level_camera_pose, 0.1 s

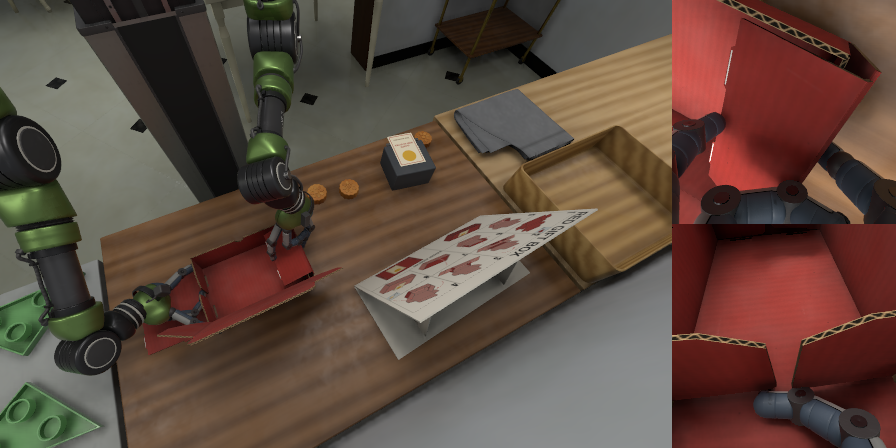R -279 721 186, 75 58 32, 40 -2 -92, 112, tips 0 -90 137, 12 90 138, -12 -12 129. L -82 671 291, -10 94 -32, 71 29 64, 24, tips 0 27 149, 12 -50 151, -12 22 97. Base. Camera 736, 3 88 47, 100 -3 0
R430680296575558532540498408112t500500500i500500500m500500500 L480668323490594468571529564024t500500500i500500500m500500500 B500500500

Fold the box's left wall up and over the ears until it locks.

R430681297575558532540498408109t500502502i500496502m500505506 L479668322491595469569529567021t500498501i500501500
